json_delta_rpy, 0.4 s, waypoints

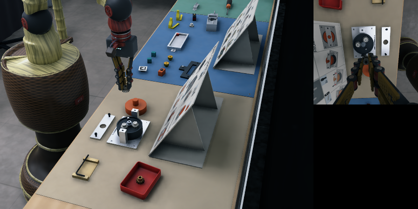R 612 -170 213, 0 0 -100, -98 -21 0, 13. Base. Camera 1268 -1045 933, -41 68 -60, 86 51 -2

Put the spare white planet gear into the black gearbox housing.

{"arm": {"position": {"x": 0.0, "y": 0.2, "z": -85.3}, "rotation": {"roll": 0.0, "pitch": 0.1, "yaw": 0.0}, "grip": 0.07}, "base": {"forward": -0.3, "left": 0.0, "turn_left": 0.0}}
